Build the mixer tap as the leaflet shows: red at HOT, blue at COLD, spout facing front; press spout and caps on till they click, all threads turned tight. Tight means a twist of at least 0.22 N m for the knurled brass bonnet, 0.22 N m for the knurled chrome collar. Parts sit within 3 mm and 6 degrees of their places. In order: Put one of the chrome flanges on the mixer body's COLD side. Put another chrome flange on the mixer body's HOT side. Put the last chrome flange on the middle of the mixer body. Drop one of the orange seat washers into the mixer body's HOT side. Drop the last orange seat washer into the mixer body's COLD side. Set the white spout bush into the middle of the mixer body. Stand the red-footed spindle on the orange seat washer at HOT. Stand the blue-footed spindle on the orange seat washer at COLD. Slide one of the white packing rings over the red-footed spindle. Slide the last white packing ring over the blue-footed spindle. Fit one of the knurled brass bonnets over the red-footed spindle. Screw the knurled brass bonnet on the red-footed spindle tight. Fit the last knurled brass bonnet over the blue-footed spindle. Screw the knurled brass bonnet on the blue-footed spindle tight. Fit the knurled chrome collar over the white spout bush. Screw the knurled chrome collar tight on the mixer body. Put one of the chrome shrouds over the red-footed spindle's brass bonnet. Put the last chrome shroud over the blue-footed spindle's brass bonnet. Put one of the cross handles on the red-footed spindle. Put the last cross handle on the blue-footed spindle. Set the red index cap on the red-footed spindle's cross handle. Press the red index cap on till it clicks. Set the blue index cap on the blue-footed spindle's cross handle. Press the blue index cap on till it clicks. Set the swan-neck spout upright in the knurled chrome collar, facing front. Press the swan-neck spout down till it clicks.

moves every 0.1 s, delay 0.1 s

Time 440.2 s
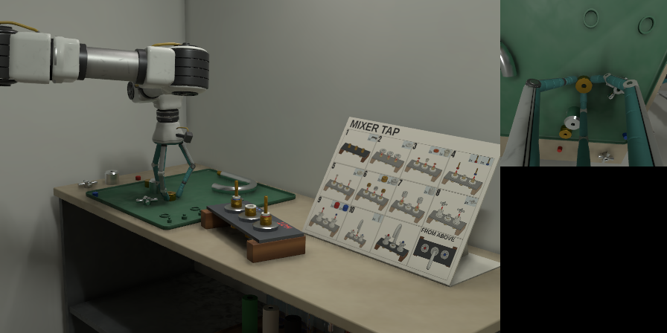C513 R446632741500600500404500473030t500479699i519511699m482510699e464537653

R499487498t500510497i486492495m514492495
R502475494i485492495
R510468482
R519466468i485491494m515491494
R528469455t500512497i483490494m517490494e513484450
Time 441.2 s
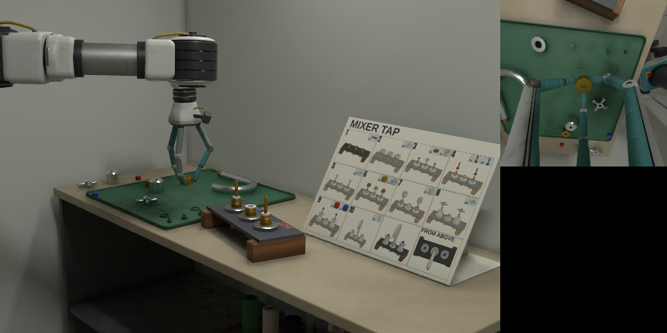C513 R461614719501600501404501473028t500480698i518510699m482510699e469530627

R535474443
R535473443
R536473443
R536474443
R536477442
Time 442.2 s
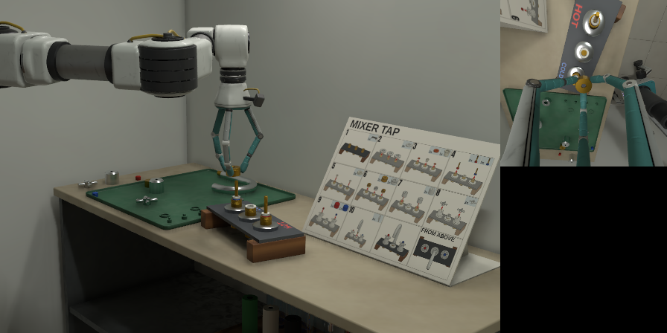C513 R492597671500600500404500473028t500480698i518510699m482510699e461528583

R533496447500500500500e487504474
R526497456
R516497473
R507498486
hold
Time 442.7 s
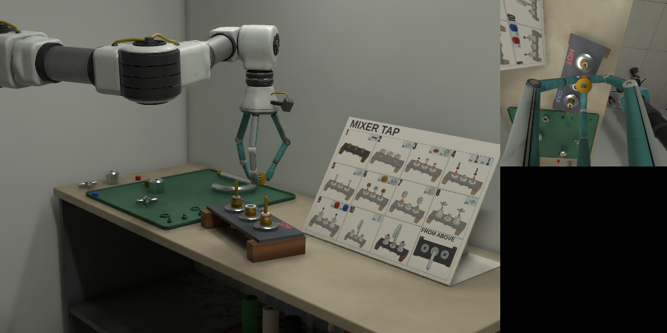C513 R506596650500600501404500473028t500480698i518510699m483510699e455529572

hold
hold
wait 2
R498498501
hold
R498498501
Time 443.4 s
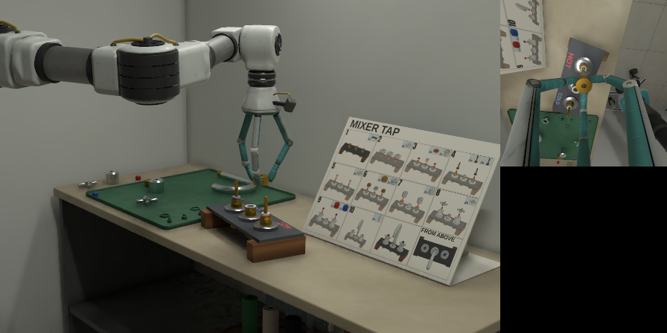C513 R506596649500600500404500473028t500480698i518510699m483510699e455529572

hold
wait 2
R504506494
R509513489
R509516489
R505513493
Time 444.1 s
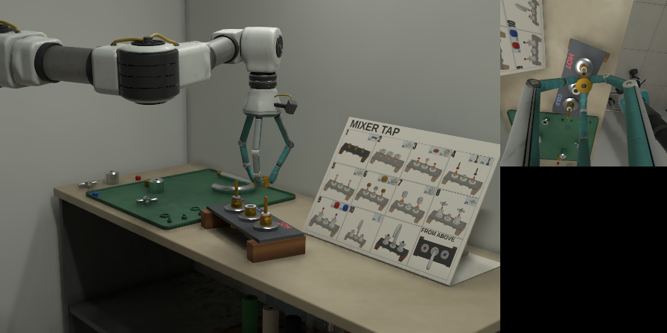C513 R507598648500600500404500473028t500480698i518510699m483510699e455529571

R501514498
R499517499
R499518499
R499515499
R498517500
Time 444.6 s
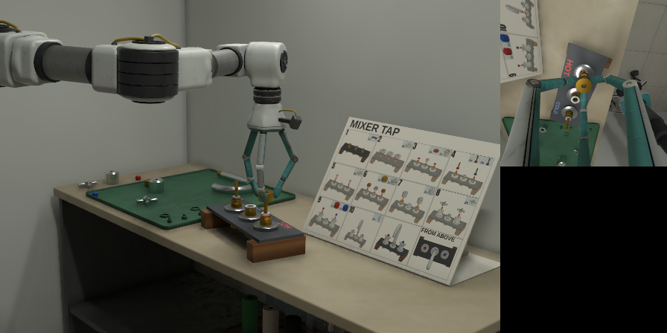C513 R509605646500600500404500473028t500480698i518510699m483510699e455528571

R498520500
R498519500
R499514500
R498507499
hold
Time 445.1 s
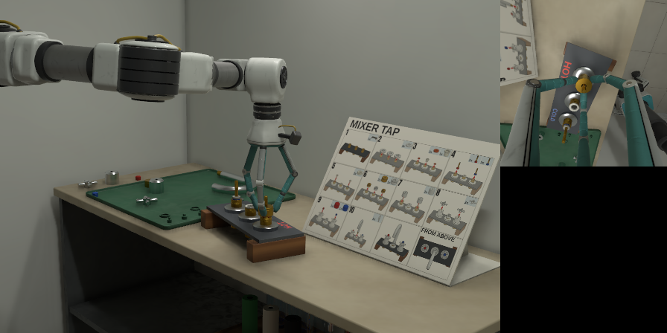C513 R509613646500600500404500473028t500480698i518510699m483510699e455528572

Rt500513496i479488492m518489493
hold
hold
R499499500500523500500t500523492i469483486m528483487e502504502
R499500500500546500500t500529489i461479481m536479482
R499499500500564500500t500530489i460478480m537478481
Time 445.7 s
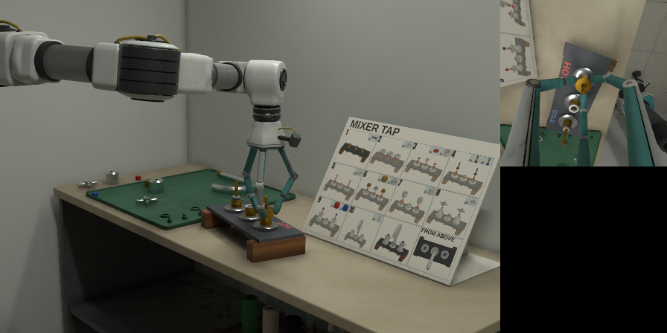C513 R509614646500600500404500473028t500479698i518510699m483510699e455528572

R498499500500569500500
R498499500500571500500e502502502
R498499500500571500500
R498499500500571500500
R498499500500571500500e502502502
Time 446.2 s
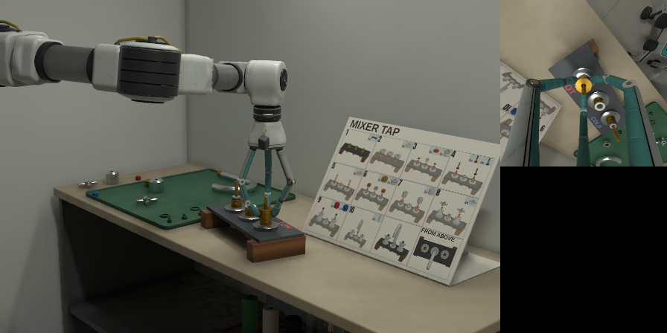C513 R509614646500600500426500567027t500480698i518510699m483509698e455529572

R498499500500571500500
R498499500500571500500
R498499500500572500500
R498499501500572500500e502501502
R498499501500572500500
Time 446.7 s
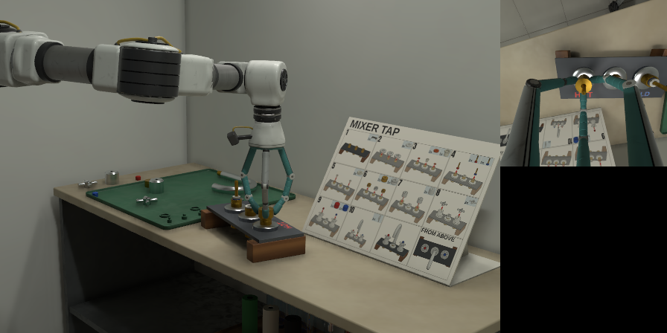C513 R509614646500600500518500598027t500480698i517510699m483509698e455529572

R498499501500571500500
R498499501500571500500e503502503
R498499501500571500500
R498499501500571500500
R498499501500571500500i462476480m538479481e502501502
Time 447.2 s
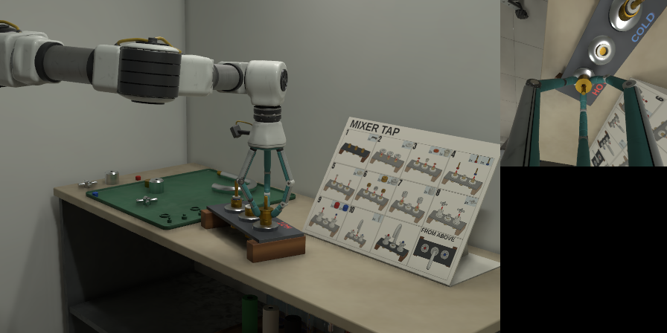C513 R509614646500600500594500535027t500480698i517511699m483509699e455529572

R498499501500571500500
R498499501500571500500
R498499501500572500500e502502501
R498499501500572499500
R499499501500572499500
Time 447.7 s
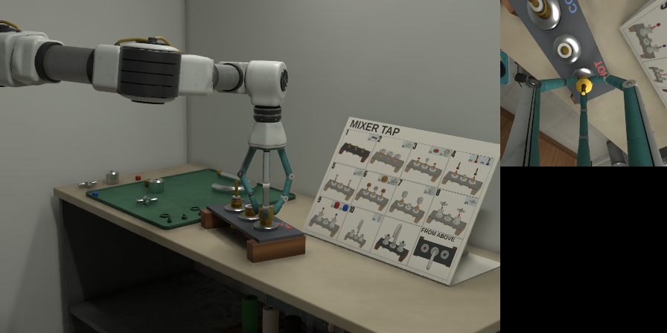C513 R509614646499600500579500439027t500481698i518510699m483510698e455529572

R499499501500567499500e502501502
R499499501500548500500
R499499500501526500500
hold
hold
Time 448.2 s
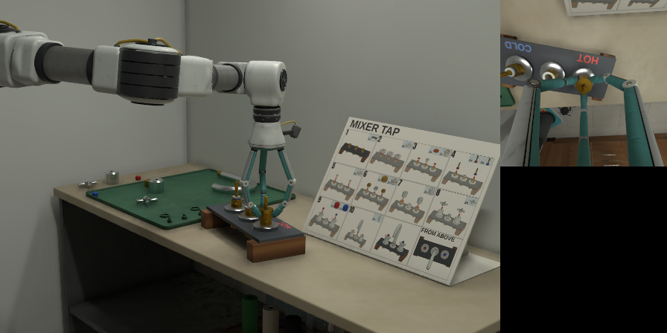C513 R509614646500600500509500400027t500481698i518510699m484510698e455530572

R499499501500501500500
Ri461477479m536477481
hold
hold
R499499500500498500500t500515496i479487492m520488493
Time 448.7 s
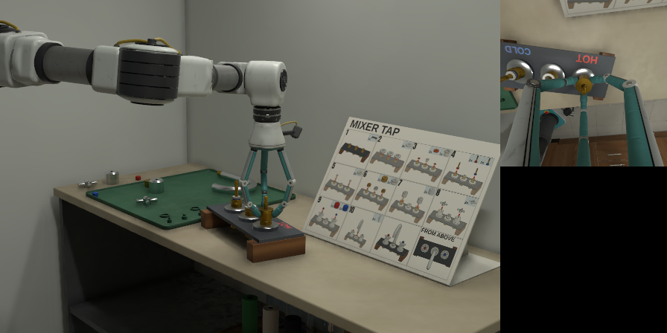C513 R509614646500600500506500400027t500481698i518510699m483510698e455530572

R499499500500493500500t500501500i500499500m501500500
R499499500500474500500t500499500i501500500m500501500
R499500499500453500500t500499500i501500500m499501500e502500502
R499500499500436500500t500498500i501500500
R499499499500430500500t500498500i502501500m499501500e502502501
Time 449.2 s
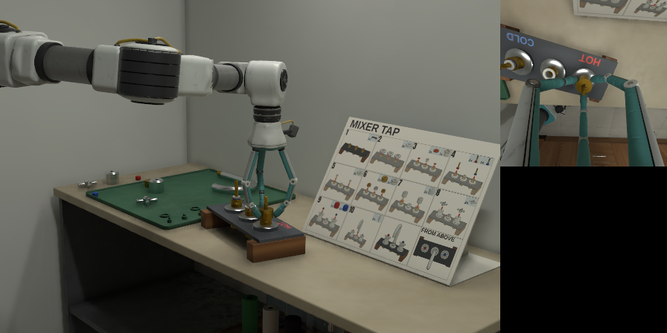C513 R509614646500600500529500404032t500479698i520512699m480511699e455529572

R499498499500428500500t500494500i505502500m495504500
R499498500500428500500t500494501m494504500
R499498500500428500500t500496501m496502500e502500502
R498499500500427501500i501501500
R498498500500427501500
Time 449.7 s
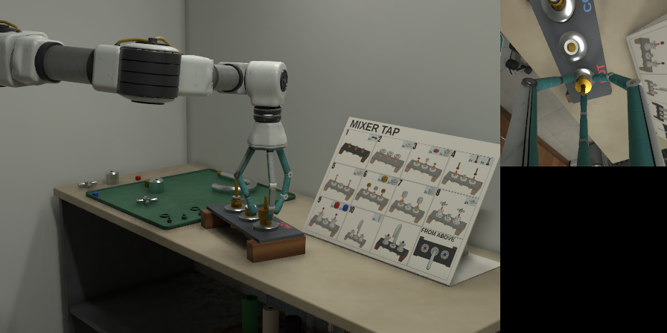C513 R509614646500600500597500475044t500471699i524514699m475515699e455529572

R498499499500427501500e502501501
R499498499501428500500
R499498499501428500500
R499498499500428500500
R498499500500428500500e502500502
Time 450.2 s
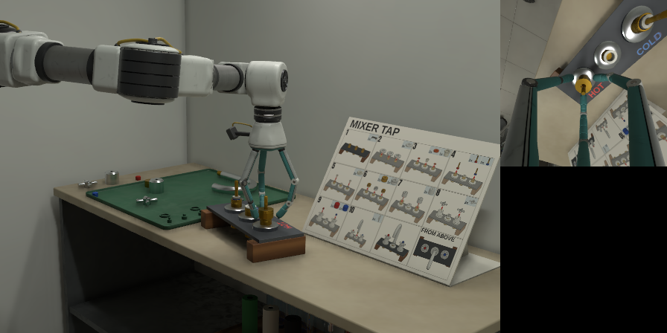C513 R509614646500600500570500571045t500471699i525514699m475515699e455529572

R498499500500427500500
R498499500500427500500
R499498499500427500500e502501502
R499498500500428500500
R499498500500428500500
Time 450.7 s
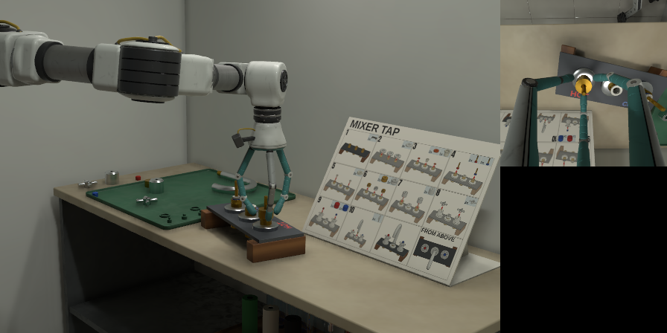C513 R509615646500600500474500596045t500471699i525514699m475515699e455529572

R498499500500428500500e502501502
R498498499500428500500
R498498499500428500500
R499498499501428500500
R499499500501427500500e501500501
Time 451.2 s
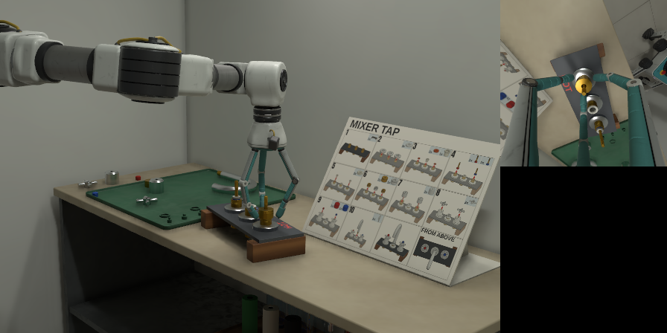C513 R509614646500600500407500536045t500471699i525514699m475515699e455529572

R499499499500427500500
R498499499500431500500
R498498499500451500500
R498498500500473500500
hold
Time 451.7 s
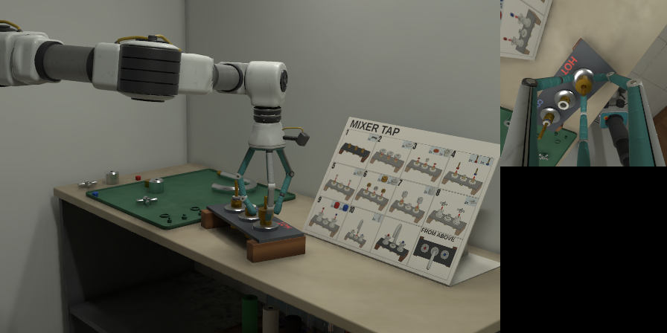C513 R509614646500600500425500434045t500471699i525514699m475515699e455528572

hold
hold
hold
Rt500505500i496498500m505497500
Rm509495500
Rt500505500i496498500m504498500
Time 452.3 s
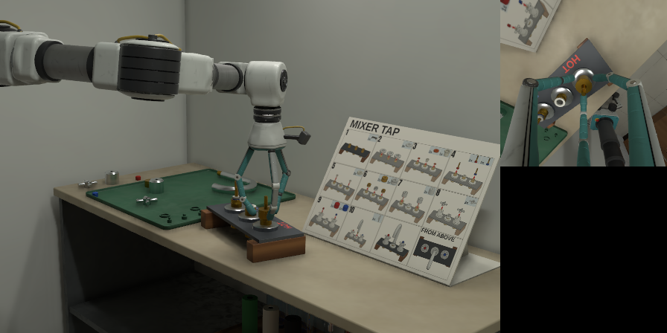C513 R509614646500600500430500428039t500474699i523513699m477513699e455528572

Rt500505500i496498500m504498500
Ri497498500m499500500
Rt500501500i500499500m502499500
Rt500512496i485491495m517490494
Rt500523491i472484488m530483487
Rt500526490i469482486m532481485
Rt500524491
Rt500525491i469481486m533480484
Rt500526490i468480485m535479483
R498498499500512500500t500527490i467480484e501503501
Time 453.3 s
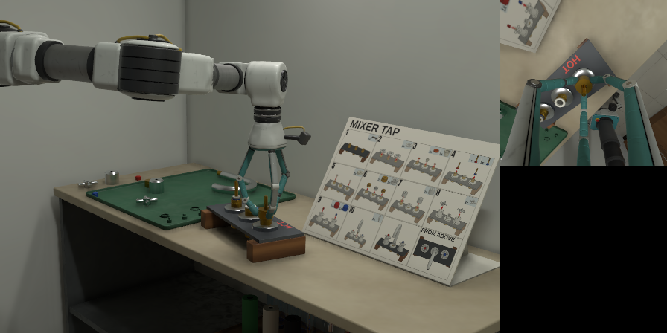C513 R509615646500600500430500428027t500481698i517511699m482511699e455528572

R498498499500535500500i466480484m536478482
R498498499500556499500t500527489i465480483
R498498499500568499500e501501501
R498498500500571499500i464482483m535476482
R498498500500572500500t500529489i463481482m536475481e502504502
